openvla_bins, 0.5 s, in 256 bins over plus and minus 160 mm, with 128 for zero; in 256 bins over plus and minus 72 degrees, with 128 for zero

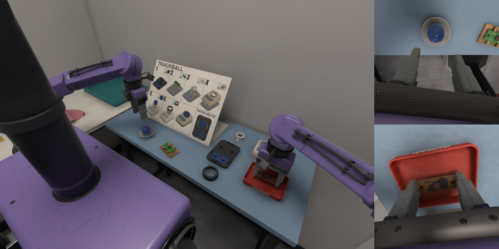R 273 177 600, 2 79 61, -81 -35 48, 61. L -202 -50 755, 2 79 61, 67 44 -60, 54. Base. Camera 1348, -2 -79 -61

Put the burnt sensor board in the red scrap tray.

128 133 133 128 128 128 207 128 128 128 128 128 128 146 128 128 128
